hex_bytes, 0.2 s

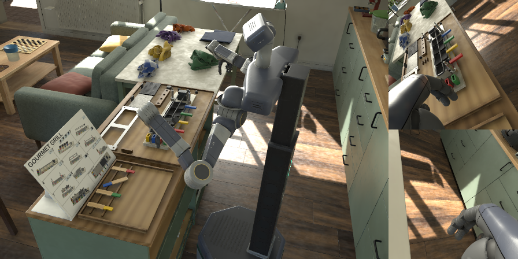R 233 1044 2165, 1 100 1, 82 -1 58, 49, tips 15 15 124, 24 79 125, 6 79 126, -10 40 66, -21 40 59. L -121 922 1228, 1 100 0, -16 0 -99, 66, tips 15 -6 125, 24 -88 126, 6 -87 125, -10 -40 66, -21 -39 59. Base. Camera 1154, 2 58 82, 100 -3 0

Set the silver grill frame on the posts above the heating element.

7F78028038008008007DD8008008008008008008008008008008008008008008008008008008008008004F0800800800800800800800800800800800800800800800800800800
